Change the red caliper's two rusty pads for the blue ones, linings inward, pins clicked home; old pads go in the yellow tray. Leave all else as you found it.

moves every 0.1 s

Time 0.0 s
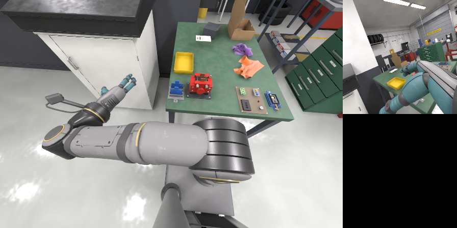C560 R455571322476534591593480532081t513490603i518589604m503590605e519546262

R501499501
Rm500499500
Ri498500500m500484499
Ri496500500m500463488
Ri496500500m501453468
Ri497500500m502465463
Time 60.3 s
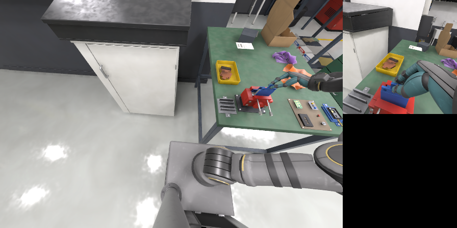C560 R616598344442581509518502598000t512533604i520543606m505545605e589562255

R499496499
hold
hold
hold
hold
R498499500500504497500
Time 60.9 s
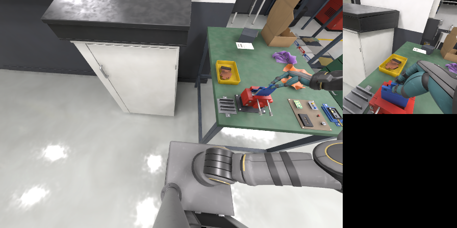C560 R616597343443582506509500600000t512533604i520543606m505545605e590564256

R496499499499507495500
R495499498499511493500m498481488
R494499498499511492500
R496500498500509494500
hold
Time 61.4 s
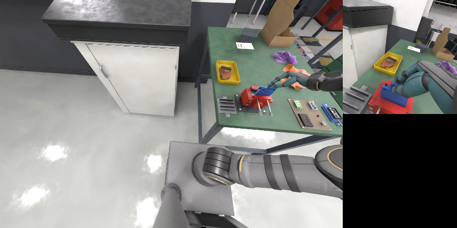C560 R615598343450586511520499598000t512533604i520543606m506545605e584558252

hold
hold
hold
hold
R500501500499502499500
R500503499499503498500
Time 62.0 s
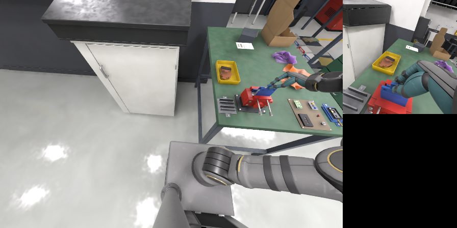C560 R615598342452587513523499597000t512533604i520543606m506545605e583557251

R500504499499503498500
R499504500
R498504500t508537477m498480487
R496504501
R497505500500500502500
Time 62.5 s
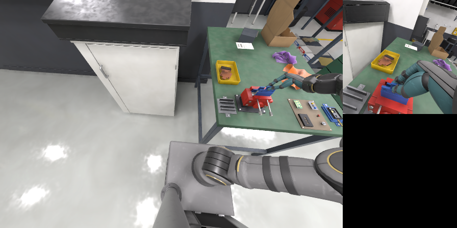C560 R614600342453587513525499597000t512533604i520543606m505545605e581556251

R500507500500500505500
R504511500500500507500
R507515500500500508500
R507519500500500507500
R505522500
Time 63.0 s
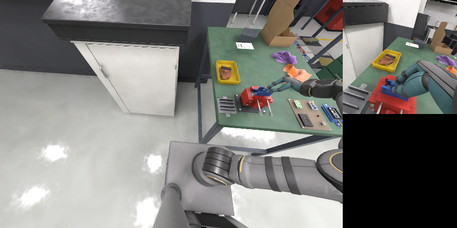C560 R615605342446583513525501597000t512533604i520543606m505545605e585559251

R503522500
R501519500
R500513500
hold
hold
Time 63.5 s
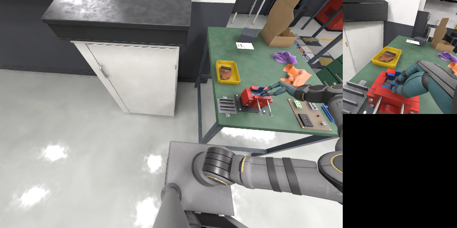C560 R616611342445582514525501597000t512533604i520543606m505545605e588562250

hold
Rt506530485i495484493m499484491
R500500501t502511496i499494498m500494497
R500499501t500499500i499501500m500501500
R499496501t500501500i499500500m500500499
R499487500500501501500t500501499i499501500m500500499
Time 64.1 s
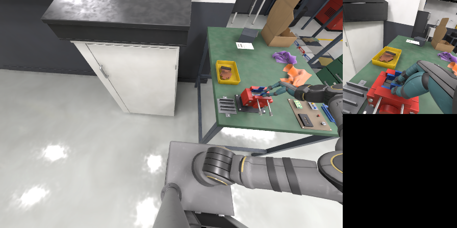C560 R616610342445582513525501597003t511530605i520544606m505547605e588562250

R499479499499505501500t500500499i500502500m500501500
R498478493496516503500t501497499i500506500m500505500e473477498
R495483486491527506500t501495500i500512500m500507500
R491492475488537508500t501497500i501512501m500505500
R487498466487541510500i500505499m500501500
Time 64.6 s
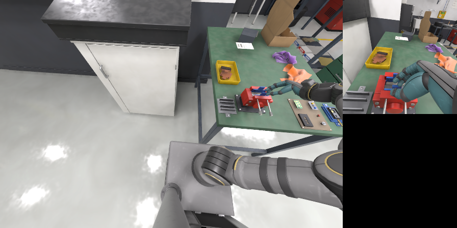C560 R614603338445581522551511586014t512527604i520553607m505553605e577553249

R486506461487540509500t500501500i500500499e425467501
R486511460488536509500m500498500e438480495
R486515459488534509500m500499500e452492482
R485515455488535509500e456499472
R483515453487539509500e454503470
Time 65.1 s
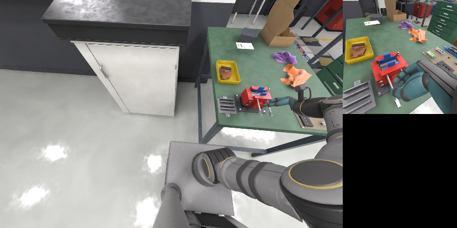C560 R608607322450579536582530549012t512527604i520551606m505551605e553545245

R484515454486541509500
R486516460486542509500
R490517470487539509500
R493517481489533507500
R497513490492522505500
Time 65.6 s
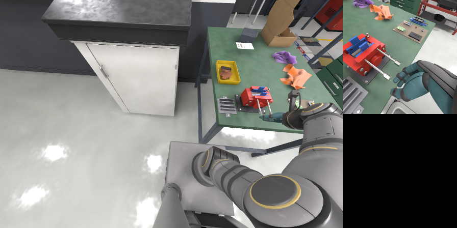C560 R604613310461580545590543502011t512527604i520551606m505551605e538546240

hold
R500503499
hold
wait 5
R501500502
hold
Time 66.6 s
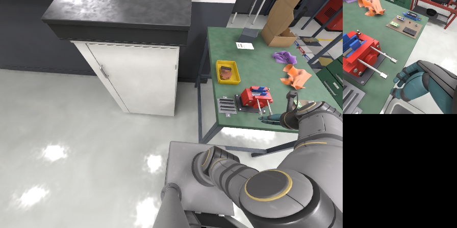C560 R604615309463581546589545491011t512527604i520551606m505551605e537545242

hold
hold
R500501502
R500504507500501500500
R499507514
R500505519
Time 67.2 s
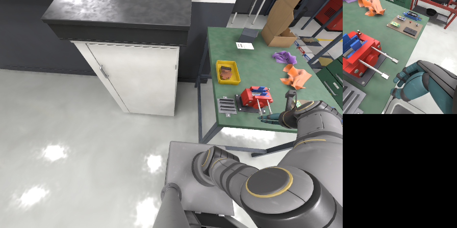C560 R604616310464581546589545491011t512527604i520551606m505551605e537545243

R501501522
R502497523
R503495524
R503496527i501501500
R504497529
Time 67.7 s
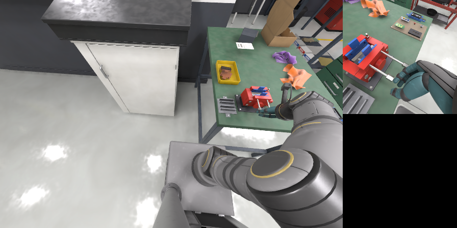C560 R604615318464581546589545490010t512527604i519549605m505551605e540543249

R503497533
R503499536i502503501
R503499538
R503499535i502505502
R502499527i503505502
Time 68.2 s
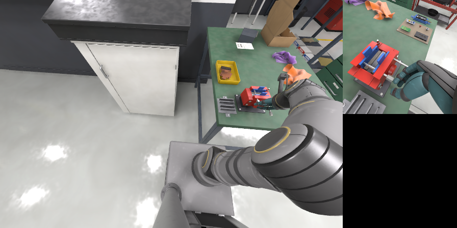C560 R606615328464581546588545490010t512527604i519549604m505551605e544542258

R501500516
R499499501i503506502
R498499486i504507502
R496499466
R497499446i504506502
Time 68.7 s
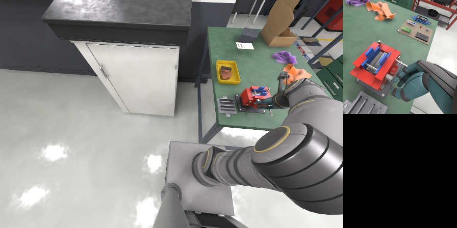C560 R606615329464581546589545490012t512527604i521552606m505551605e544542255

R506499438i500499500
R517500443i498497499
R529502460i497496499
R533503477
R527503490
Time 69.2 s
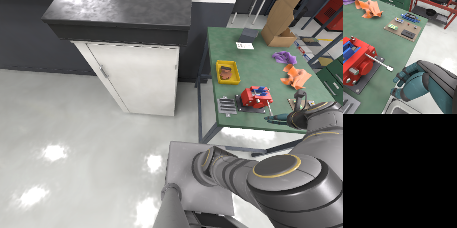C560 R612615308463581547589545491011t512527604i520551606m505551605e541544247

R517502497
hold
hold
hold
hold
R500502509
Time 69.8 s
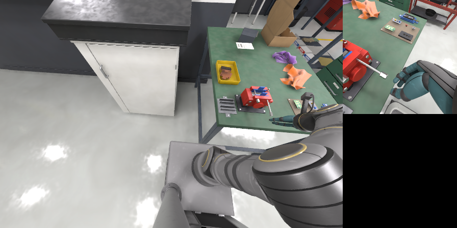C560 R616615307464581546589545491011t512527604i520551606m505551605e543543250

R499504516
R500503522
R501500523
R502496523
R502495524
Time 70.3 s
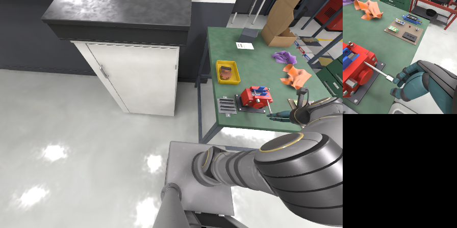C560 R616616314464581546589545490010t512527604i519549605m505551605e545542255

R503495527i501502500
R503497529
R503498533
R502500536i502503501
R502500537i502504501
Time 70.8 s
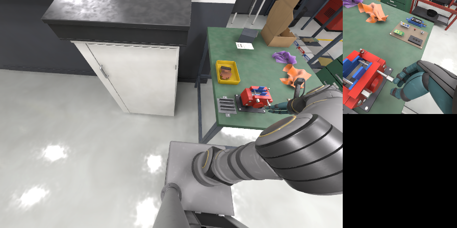C560 R617615324464581546589545490010t512527604i519549604m505551605e548542262

R502500535501499500500
R502500527
R501500516i502504502
R498499503
R497498491t500497500i504510503m500503500
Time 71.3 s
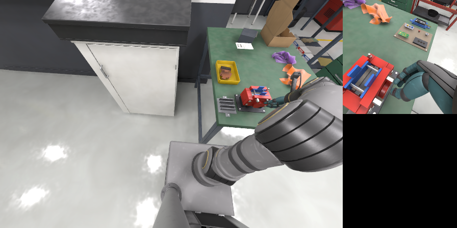C560 R618614330463581546588546490010t512527604i518548604m505551605e549542268

R496491477t500491500i505517502m500509500
R496481464t500489500i505521500m500511500
R496466460i501512499
R497456466i498501499
R498455475i497496500e490503471
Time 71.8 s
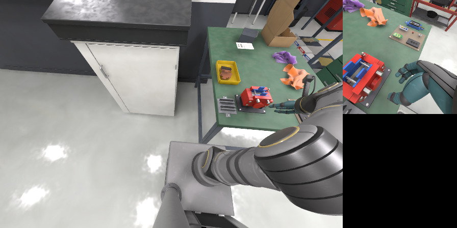C560 R616606318464581547589545491036t512517604i522568605m505562605e545542255

R499461482i498496500
R499474488
hold
Ri500499500
hold
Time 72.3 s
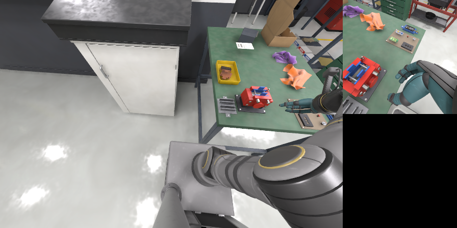C560 R616596313463581546589545491035t512516604i520564605m505563605e543543249

hold
hold
hold
hold
hold
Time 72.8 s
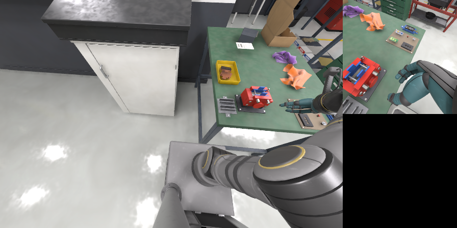C560 R616596313463581546589545491035t512516604i520563605m505563605e543543249

hold
hold
hold
hold
hold
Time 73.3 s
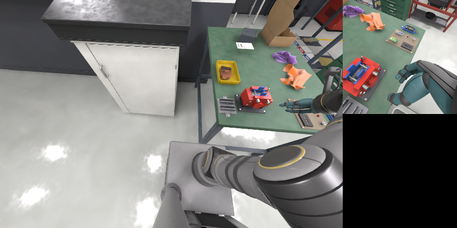C560 R616596313463581546589545491035t512516604i520563605m505563605e543543249

done
